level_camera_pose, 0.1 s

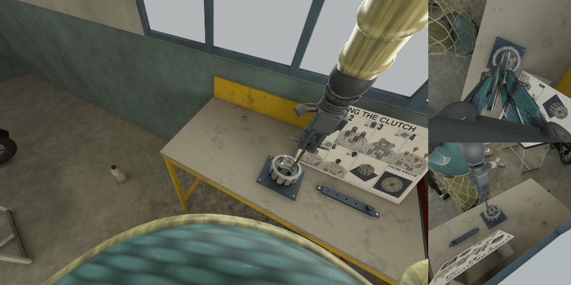R 301 451 368, -2 100 0, 44 1 90, 18. Base. Camera 728, 0 77 63, 100 0 0
R575613342498600500544501590018 B500500500

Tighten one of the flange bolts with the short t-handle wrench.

R575613342499600499547501588023
